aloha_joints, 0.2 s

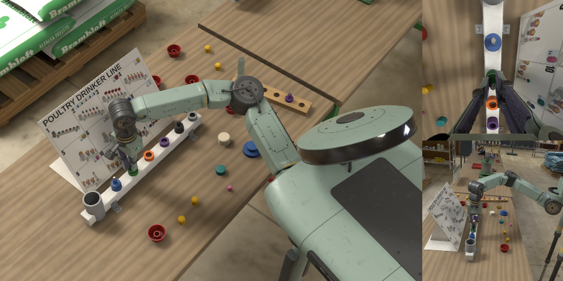R joints 14 109 -89 88 -72 91 -31, 698 285 99, 1 0 -100, 96 26 1, 12. Torso joints 591. Base. Camera -265 661 1528, 50 -35 -79, -58 -82 0
[0.250, 1.894, -1.561, 1.535, -1.258, 1.589, -0.546, 0.10, 0.591, 0.000, 0.000, 0.000]

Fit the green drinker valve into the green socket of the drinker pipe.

[0.247, 1.872, -1.582, 1.541, -1.269, 1.573, -0.544, 0.05, 0.589, 0.000, 0.000, 0.000]
